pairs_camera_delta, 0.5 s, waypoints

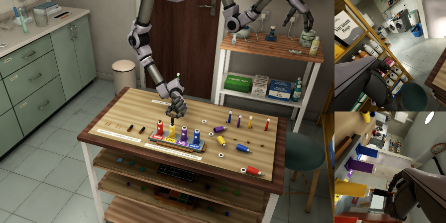R 17 24 1332, -56 67 -49, 72 10 -69, 2, tips 16 34 108, 22 57 109, 5 45 62, -12 43 56, -28 40 50. L 647 -425 1451, 0 82 58, -75 -38 54, 96, tips 15 12 123, 26 -105 124, 5 -106 125, -16 -106 122, -40 -102 103. Base. Camera 953, 0 -82 -58

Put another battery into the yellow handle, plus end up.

R: position x=+0 y=+5 z=+2 rotation rx=+0.5 ry=-1.6 rz=+2.3 grip=-2 thumb thumb_x=+2 thumb_y=+7 thumb_z=-3 index index_x=+0 index_y=-8 index_z=-5 middle middle_x=+0 middle_y=+0 middle_z=+0 ring ring_x=+0 ring_y=+0 ring_z=+0 little little_x=+0 little_y=-1 little_z=+1
